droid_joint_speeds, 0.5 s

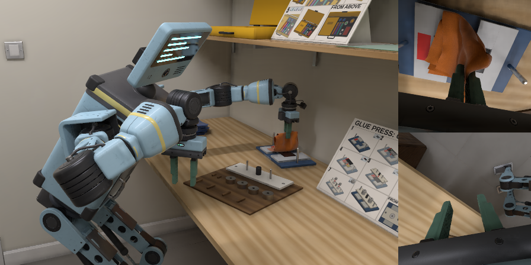R joints 132 74 -68 129 -68 112 -25, 362 -334 201, -1 -1 -100, -100 8 1, 40. L joints 128 43 -89 45 -90 95 -151, 653 472 107, 1 -1 -100, 45 -89 1, 4. Torso joints 306. Base. Camera 591 -1255 613, -19 94 -28, 98 20 0

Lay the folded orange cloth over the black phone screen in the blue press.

[0.00, 0.00, 0.00, 0.00, 0.00, 0.00, 0.00, 0.64, -0.16, -0.10, 0.00, -0.03, -0.01, -0.16, 0.07, 1.00, 0.000, 0.000, 0.000, 0.000]
